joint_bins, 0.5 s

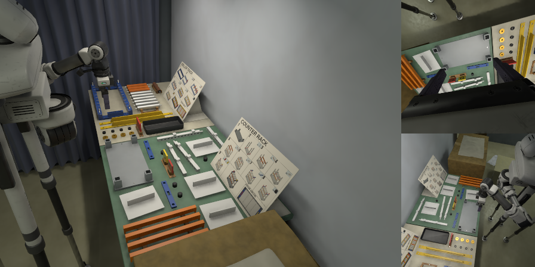R joints -114 91 55 131 64 115 156, 427 242 347, 0 0 -100, 0 100 0, 110. Torso joints 678. Base. Camera 367 -917 908, 36 76 -55, 92 -39 6

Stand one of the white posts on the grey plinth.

128 128 127 128 127 128 128 255 128 207 157 130
